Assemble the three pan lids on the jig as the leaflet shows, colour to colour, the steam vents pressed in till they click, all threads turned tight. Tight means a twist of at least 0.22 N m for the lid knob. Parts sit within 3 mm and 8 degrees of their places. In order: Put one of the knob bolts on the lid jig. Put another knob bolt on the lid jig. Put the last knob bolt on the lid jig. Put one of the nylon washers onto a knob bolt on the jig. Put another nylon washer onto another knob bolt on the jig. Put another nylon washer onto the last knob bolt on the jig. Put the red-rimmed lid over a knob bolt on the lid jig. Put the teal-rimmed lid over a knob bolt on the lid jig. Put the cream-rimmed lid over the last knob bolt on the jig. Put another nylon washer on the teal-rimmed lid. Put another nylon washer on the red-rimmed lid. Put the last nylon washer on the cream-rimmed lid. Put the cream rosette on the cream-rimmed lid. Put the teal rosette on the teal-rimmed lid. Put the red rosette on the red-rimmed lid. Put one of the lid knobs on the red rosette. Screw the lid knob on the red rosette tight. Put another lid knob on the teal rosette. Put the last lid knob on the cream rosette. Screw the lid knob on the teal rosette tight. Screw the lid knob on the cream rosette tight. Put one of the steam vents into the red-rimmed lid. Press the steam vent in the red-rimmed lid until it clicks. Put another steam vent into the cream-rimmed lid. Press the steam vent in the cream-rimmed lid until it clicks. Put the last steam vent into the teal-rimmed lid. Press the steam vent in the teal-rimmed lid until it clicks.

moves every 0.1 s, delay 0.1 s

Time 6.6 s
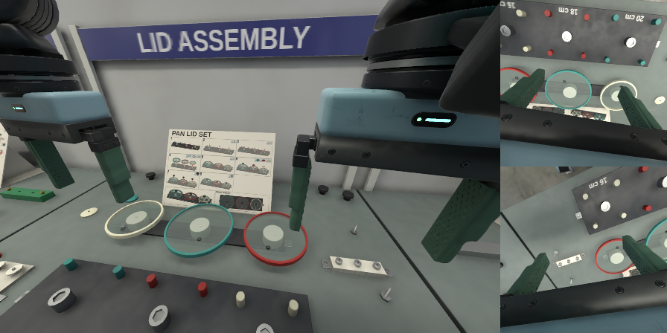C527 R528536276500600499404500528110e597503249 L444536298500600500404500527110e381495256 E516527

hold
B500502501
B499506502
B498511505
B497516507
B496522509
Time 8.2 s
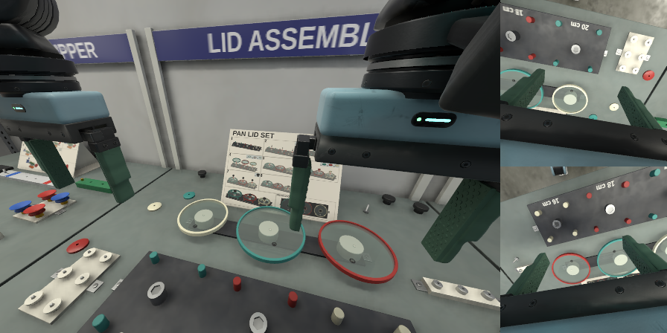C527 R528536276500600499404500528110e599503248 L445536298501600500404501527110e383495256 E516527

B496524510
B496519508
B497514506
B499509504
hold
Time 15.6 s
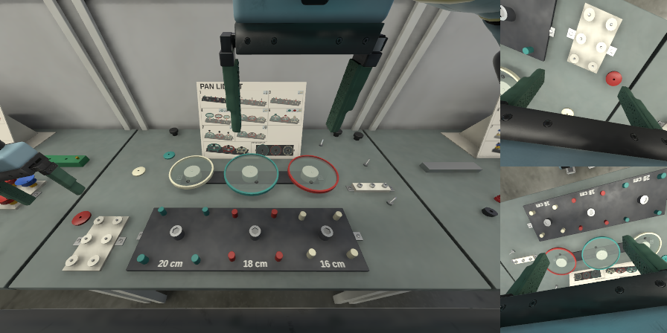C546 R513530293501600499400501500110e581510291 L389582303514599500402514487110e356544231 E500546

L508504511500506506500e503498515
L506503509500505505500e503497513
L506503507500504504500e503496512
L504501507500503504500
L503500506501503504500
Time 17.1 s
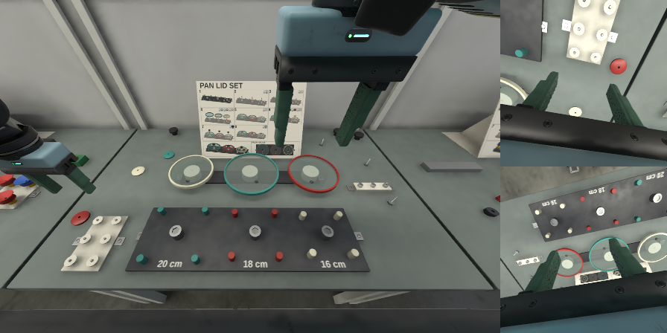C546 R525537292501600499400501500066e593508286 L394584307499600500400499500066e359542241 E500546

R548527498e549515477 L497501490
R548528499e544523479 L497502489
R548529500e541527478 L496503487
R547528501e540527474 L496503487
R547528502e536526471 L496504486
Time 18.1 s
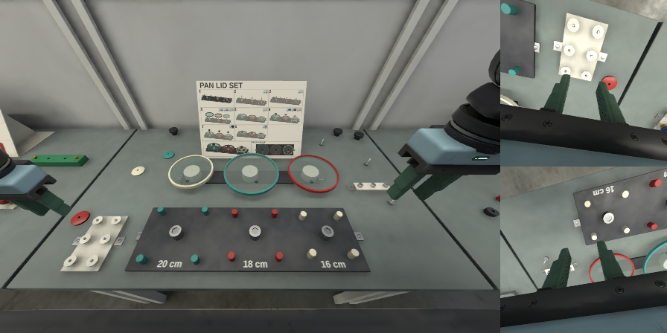C546 R577568291499600499400499500040e638532254 L390587294500600500400500499040e356543227 E500546

R547528495 L498504492
R547528496 L498504493
R547528497 L498503494
R544526498 L498502495
R539523498 L498502496
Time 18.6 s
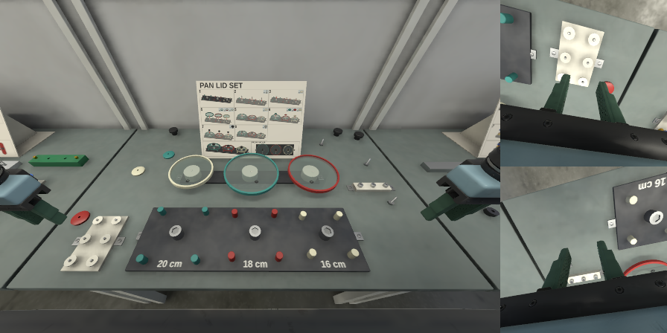C546 R602583288499600499400499500040e647541230 L389589290500600500400500499040e355543222 E500546

R529517499 L499502497
R519511499 L500501498
R509505500
hold
L499500500
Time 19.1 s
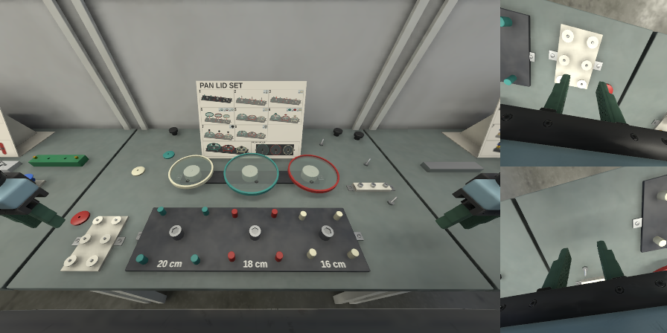C546 R613590288499600499400499500040e648543220 L388590289500600500400500499040e355543220 E500546

R500500500499500500500
hold
hold
R501505511500504500482
R503512523500507500500
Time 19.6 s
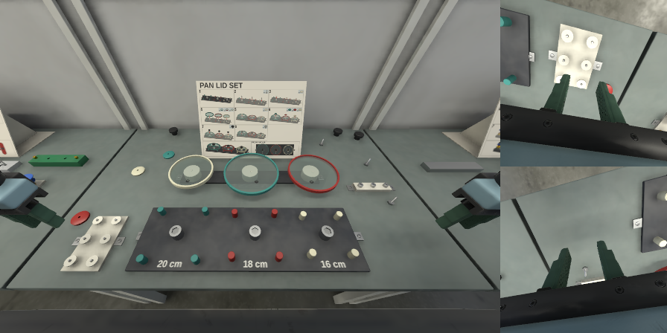C546 R614590288499600498400499501038e648543220 L388590289500600500400500499040e355543220 E500546

R505518535500510500500
R506521542500512500500
R506523546501513500500e493499538
R506523545501514500500e490501538
R506520541501513499500e490503533
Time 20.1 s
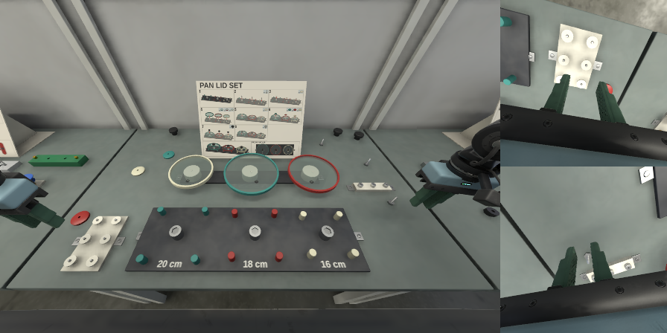C546 R617601309499600498402499522022e646544236 L388590289500600500400500499040e355543220 E500546

R505520534500511500500
R503517522501506500500
R501514510501502500500
R501508503
hold
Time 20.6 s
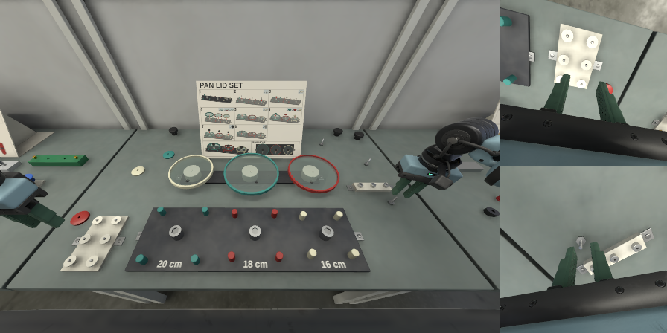C546 R618610321499600498406500535022e641546249 L388590289500600500400500499040e355543220 E500546

hold
hold
R504507503500500500488
R508516506
R506522505
R502523502
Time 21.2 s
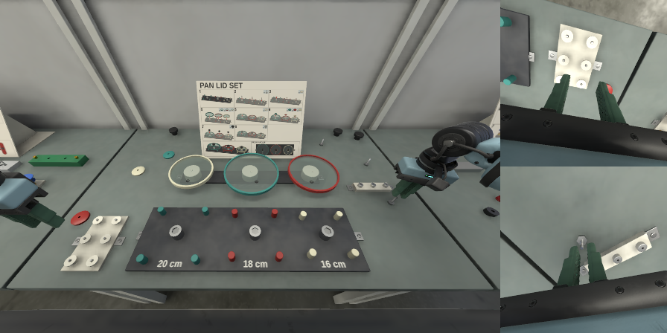C546 R620614323499600499406500534010e641547250 L388590289500600500400500499040e355543220 E500546

R500521501
R500517500
R500509500
hold
hold
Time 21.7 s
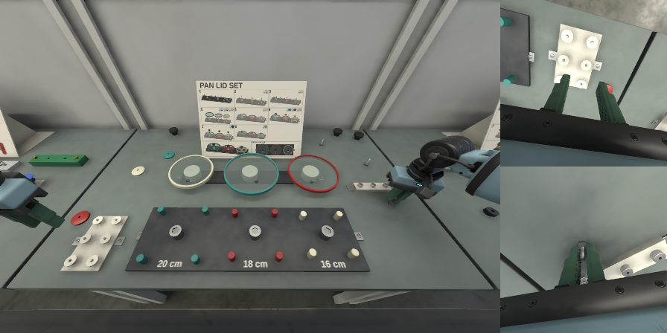C546 R621623323499600499406500534010e640550252 L388590289500600500400500499040e355543220 E500546

R501500500
R501498500
R501497500
hold
hold
R500500500500500500490
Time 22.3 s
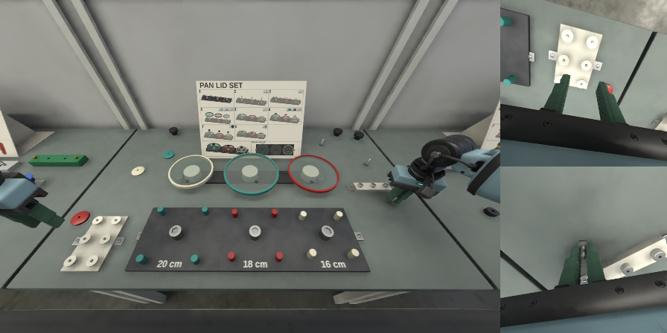C546 R621622323499600499406500534010e640549252 L388590289500600500400500499040e355543220 E500546

hold
hold
hold
hold
hold
R500492500
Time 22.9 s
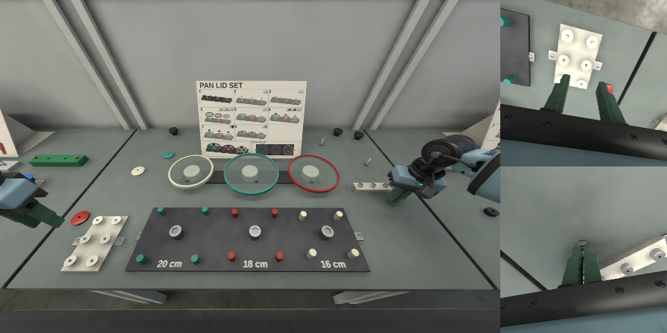C546 R621622323499600499406500534004e640549251 L388590289500600500400500499040e355543220 E500546

R500483500
R500476500
R497473500
R485472497
R471472493
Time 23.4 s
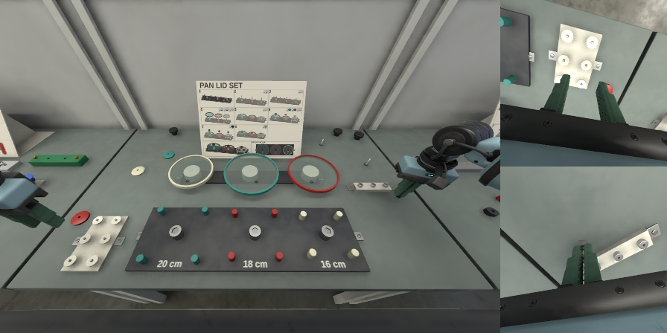C546 R620611323499600499406500535004e641547250 L388590289500600500400500499040e355543220 E500546

R460479490e498491505
R453486489500501500500
R450491488
R450492488
R450494488
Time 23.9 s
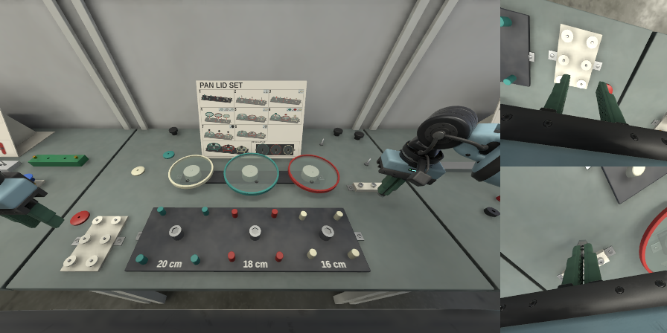C546 R596601317500600499406500535004e639544253 L388589289500600500400500499040e355543220 E500546

R449495488
R449496488499501500500
R450497488e483495525
R450498488
R449499488
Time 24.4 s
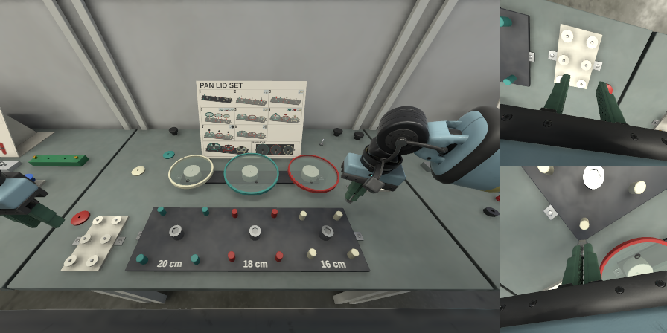C546 R569599311500600498407501536004e632543265 L388590289500600500400500499040e355543220 E500546

R449502487
R450502488
R450503488e468499529
R449504488500501501500e465499528
R449505488e461501527
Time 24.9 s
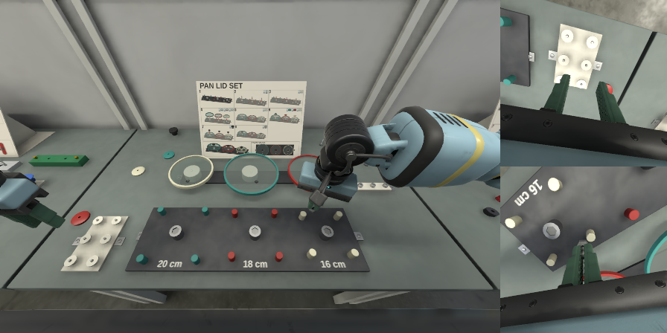C546 R541600304500600498407501537004e617543281 L388590289500600500400500499040e355543220 E500546

R450507488
R450509488
R451508489
R456509489
R463510491
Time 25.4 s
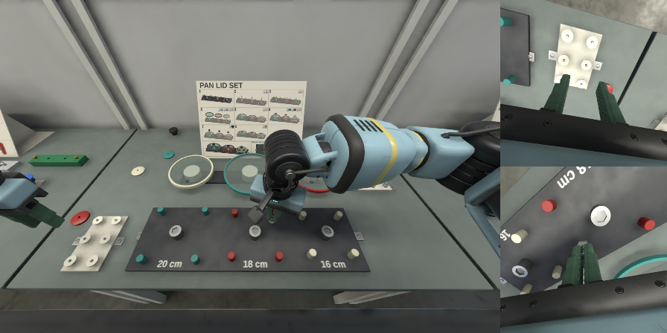C546 R514604298500600498407501537005e593545294 L388590289500600500400500499040e355543220 E500546

R477512495
R490512498
R497508499 L501500500
hold
R500500500500501500500
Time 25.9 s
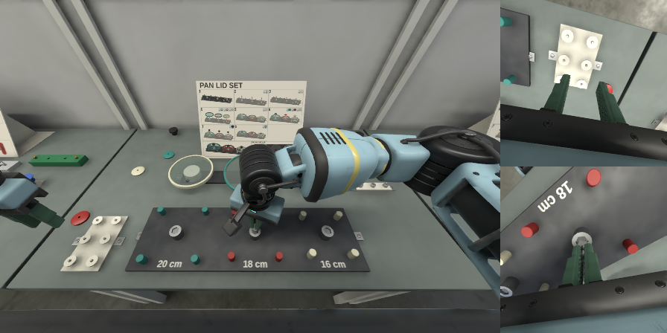C546 R506609296500600498407500537005e582549298 L388590289500600500400500499040e355543220 E500546

hold
R500500500500500500500
hold
R501503499500499500500
R501507499
R501508499500499500500
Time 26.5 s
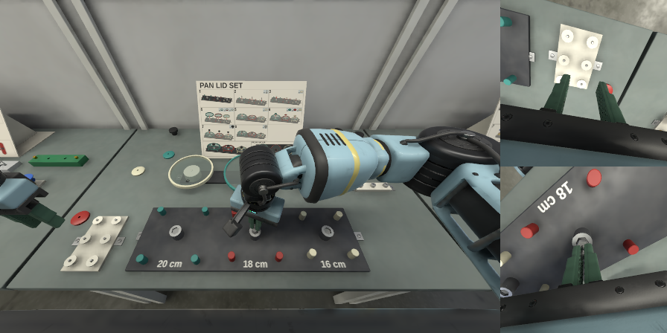C546 R506610296500600498407500537005e583549298 L388590289500600500400500499040e355543220 E500546

R500507500
R500504500
hold
hold
R500501500
R500502500
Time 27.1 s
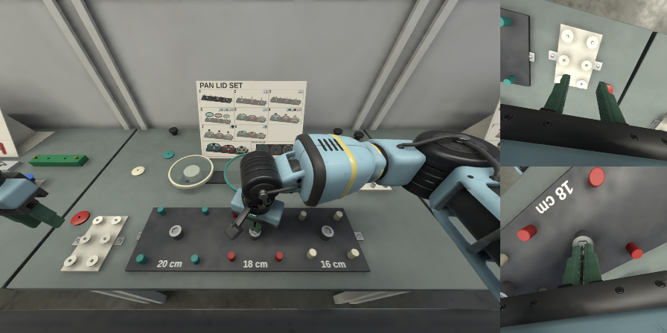C546 R506613295500600498407500536005e583551297 L388590289500600500400500499040e355543220 E500546

hold
hold
hold
R500500500500500500511
hold
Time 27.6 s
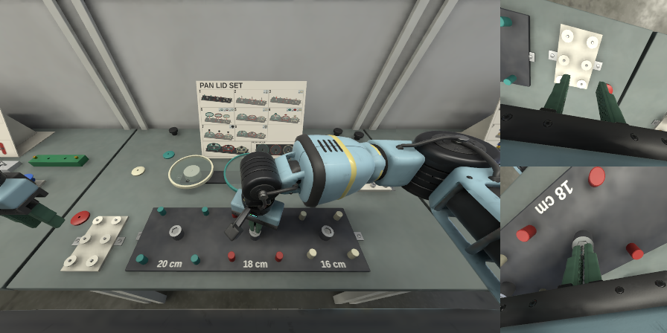C546 R506613295500600498407500536005e583551297 L388590289500600500400500499040e355543220 E500546

hold
hold
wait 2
R500492500
R500483500
R500478500
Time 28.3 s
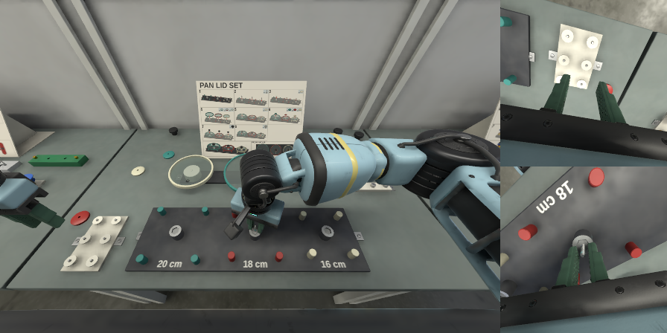C546 R506611295500600498407500536016e583550297 L388590289500600500400500499040e355543220 E500546

R500479500e501485500
R500482500
R500487500
hold
R500498500
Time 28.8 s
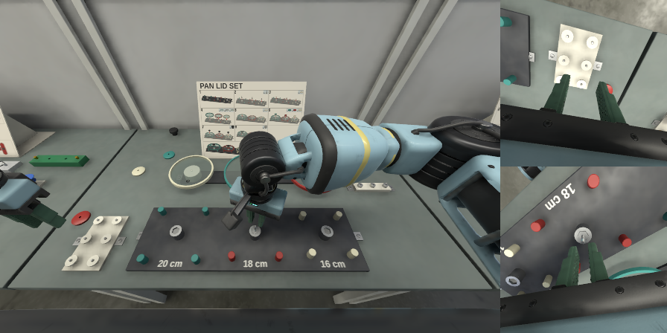C546 R506602296500600498407500537016e583545298 L388590289500600500400500499040e355543220 E500546

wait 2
B501500500
B508501500
B522504500
B537506500
R499502505499500500500 B548508500
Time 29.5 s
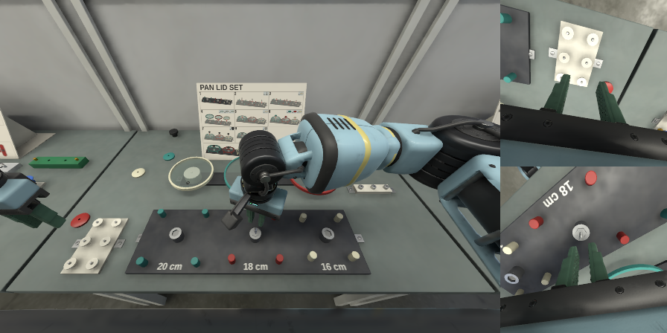C546 R506602296500600499407500536016e582545300 L388590290500600500400500499040e355543222 E500546

B555509500
B556510500
B552509500
B543507500
B531505500
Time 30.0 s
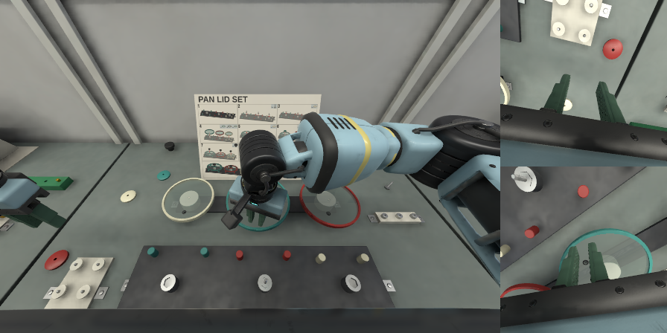C546 R506602296500600498407500536016e583544297 L388590289500600500400500499040e355543220 E500546

B516503500
hold
hold
hold
hold
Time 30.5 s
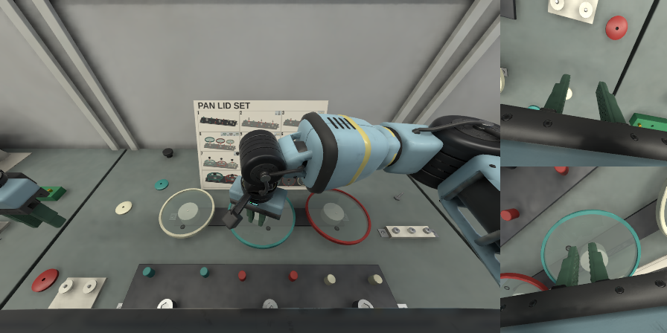C546 R506602296500600498407500536016e583544298 L388590289500600500400500499040e355543221 E500546

hold
hold
hold
R500500500
hold
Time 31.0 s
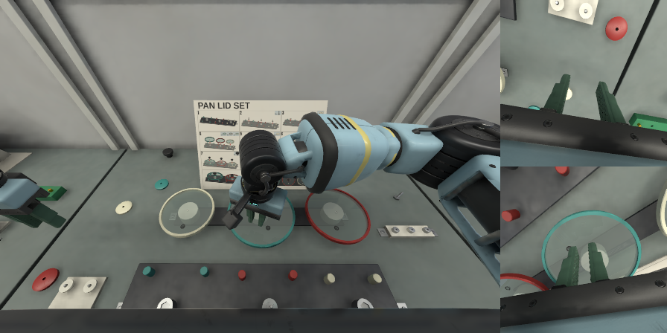C546 R506602296500600498407500536016e583544298 L388590289500600500400500499040e355543220 E500546

R500500500500500500506
R508499502
R521498506
R536497512
R547496515
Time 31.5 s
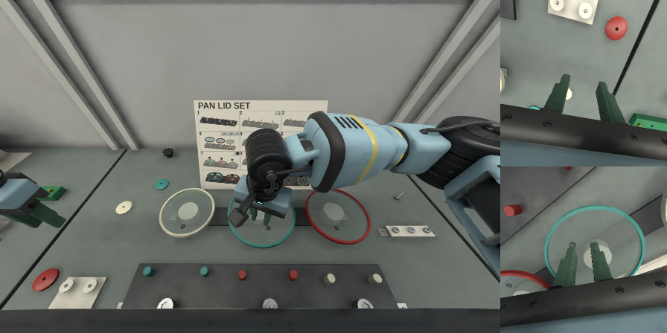C546 R510602297500600498407500536022e587544297 L388590289500600500400500499040e355543220 E500546

R552496517
R552496519
R552496520
R552496521500499499500e535495476
R551496523e530495477
